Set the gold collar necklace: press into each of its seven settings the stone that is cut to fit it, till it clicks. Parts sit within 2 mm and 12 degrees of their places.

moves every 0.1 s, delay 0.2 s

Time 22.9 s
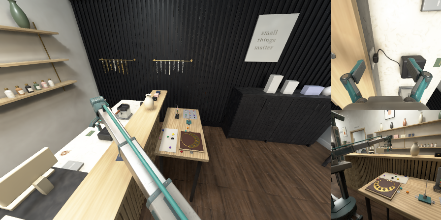C529 R397628406500600500401500515096e413578388

hold
R508499501500498500500
R522498503499496500500
R540496505499493499500
R555495507499490499500
R564494509498488498500
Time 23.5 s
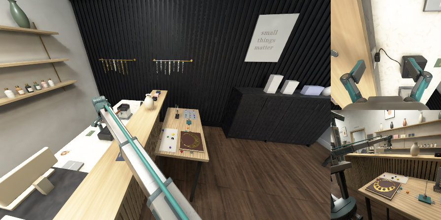C529 R401628407500600500401500512096e416577389

R567494509498487498500
R568495509498487498500
R568496509498487498500
R568497509498487499500
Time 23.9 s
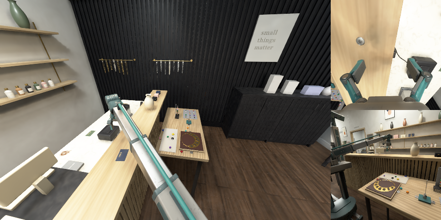C529 R422626410502600498400502498096e433576392

R568497509498487499500
R569498509498487498500
R568498509498487498500
R568500510498487498500
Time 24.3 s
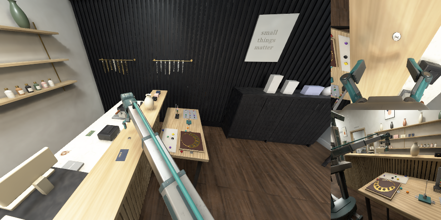C529 R445625413503600496402503483096e453575395

R568501510497487499500
R568503509497487499500
R568504509497487499500
R568506509498487498500
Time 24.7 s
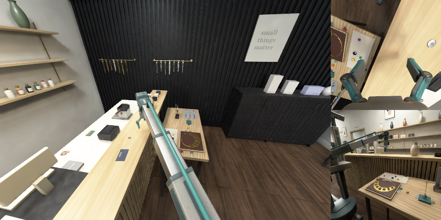C529 R469625416506600494406503467096e473575398

R568508509498488498500
R567511509497488499500
R567514509497487499500
R566518509497487499500
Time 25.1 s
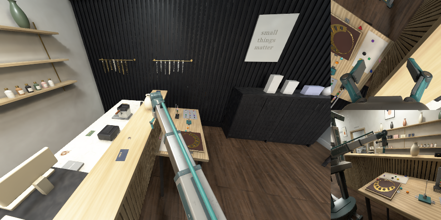C529 R492627420508599492412503453096e493577401

R564521509498487499500
R561527508497487499500
R558534508497487499500
R549536506497489499500
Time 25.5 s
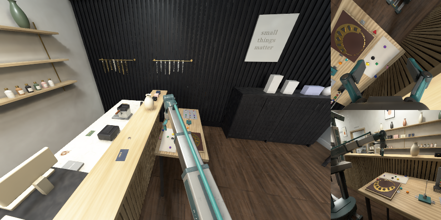C529 R515633423510599490420502440096e512583405

R537533505498491499500
R522523502499494500500
R510513501
R503505500500498500500
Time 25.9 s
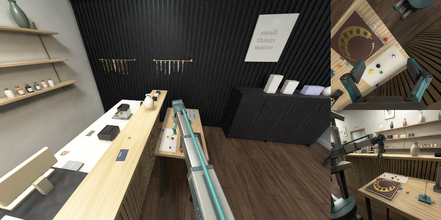C529 R531645425512599488429500430096e526593408

hold
hold
R498501501500501500460
R489507502501502500460
R478515504503504501460
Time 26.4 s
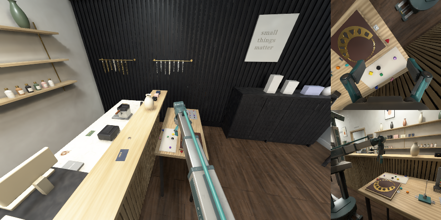C529 R533647425512599488430500428096e529596408

R467527505504507502460
R461537506505509504460
R462547505505510504464
R467552505506510505500
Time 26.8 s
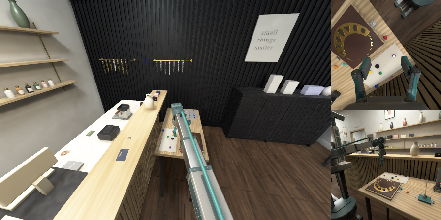C529 R527651426511599490427501431065e524599408

R476557503506510505500
R483558503506510505500
R489551502505508504500
R492540501504507504500
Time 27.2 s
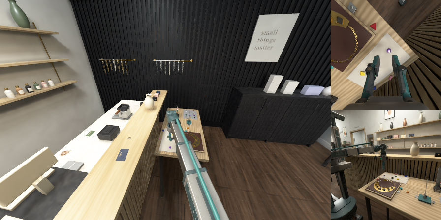C529 R515668428505600495420501440029e517614406

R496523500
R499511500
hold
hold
